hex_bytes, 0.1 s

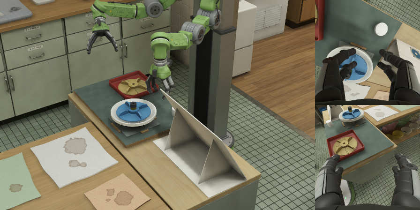R -299 1198 2351, 11 59 -80, -99 5 -10, 126, tips 18 -74 147, 18 74 147, -18 74 147, -18 -74 147. L 6 1193 1907, 0 100 -1, 81 0 -59, 54, tips 18 35 147, 18 -35 147, -18 -35 147, -18 35 147. Base. Camera 1353, 0 55 83, 100 0 0

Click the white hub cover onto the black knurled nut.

80080080080080080000080080080080080080080080080080080080087C89E84F7ED80B5DB919800800800800800800800800800800800800800800800
